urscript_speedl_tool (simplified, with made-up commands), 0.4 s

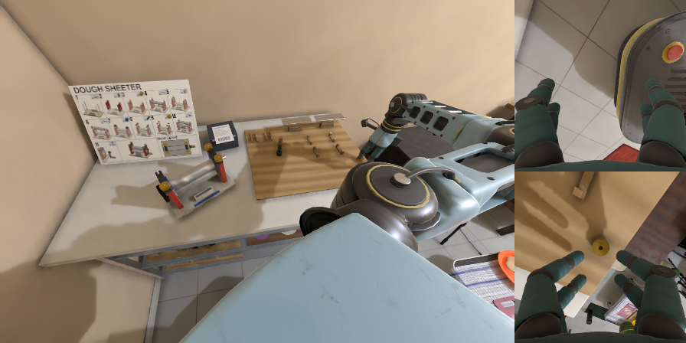R 447 501 477, -1 100 0, 78 1 63, 40, tips 18 -28 131, 19 28 131, -19 28 131, -19 -28 131. L -238 981 -249, 0 100 0, 72 0 70, 112, tips 19 66 131, 19 -66 131, -19 -66 131, -19 66 131. Base. Head -44 52. Camera 1355, 0 78 62, 100 0 0

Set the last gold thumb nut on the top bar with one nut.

right: speedl(in_tool([0.000, -0.001, -0.001, 0.00, -0.01, -0.02]), a=5)
right: rq_move(164)
right: set_thumb([0.000, 0.000, 0.000])
right: set_index([0.000, 0.000, 0.000])
right: set_middle([0.000, 0.000, 0.000])
right: set_ring([0.000, 0.000, 0.000])
left: speedl(in_tool([0.000, 0.000, 0.000, 0.00, 0.00, 0.00]), a=5)
left: rq_move(0)
left: set_thumb([0.000, 0.000, 0.000])
left: set_index([0.000, 0.000, 0.000])
left: set_middle([0.000, 0.000, 0.000])
left: set_ring([0.000, 0.000, 0.000])
set_base([0.000, 0.000, 0.000])
set_head([0.00, 0.00])
